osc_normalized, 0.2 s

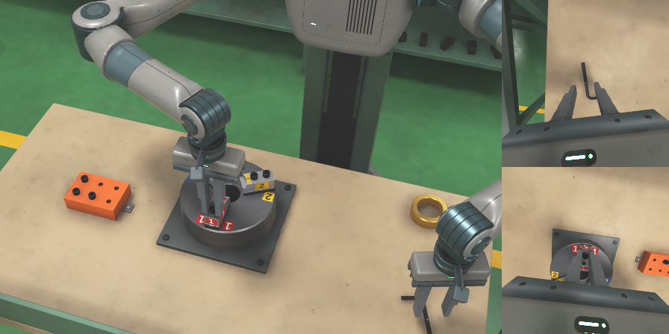R 634 -145 137, 0 0 -100, 0 -100 0, 17. L 679 316 45, 0 0 -100, 32 -95 0, 44. Base. Camera 1361 171 1137, -63 -20 -75, -30 95 -1

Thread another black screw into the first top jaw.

[-0.024, -0.022, -0.002, 0.000, 0.000, 0.000, 0.52, 0.000, 0.000, 0.000, 0.000, 0.000, 0.000, 0.31, 0.000, 0.000, 0.000]
